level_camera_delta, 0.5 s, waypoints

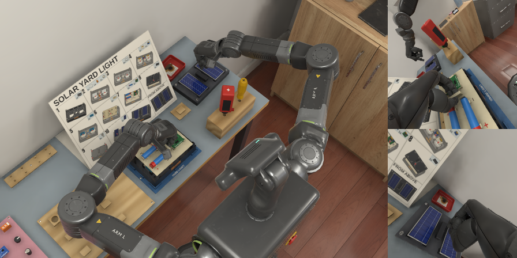R 124 1435 1106, 0 100 0, -78 0 63, 0, tips 22 44 81, 18 46 124, 6 44 74, -10 40 66, -22 39 59. L -2 1439 772, -1 100 0, -68 -1 -73, 3, tips 15 -38 124, 24 -56 125, 7 -57 125, -10 -43 56, -22 -42 51. Base. Camera 2347, 6 86 50, 100 -6 0

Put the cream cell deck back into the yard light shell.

Rt500501500i500502500m500500500r500500500l500500500 L501513500501499501497t502484494i499507498m499506497r500500500l501501501 B500500500
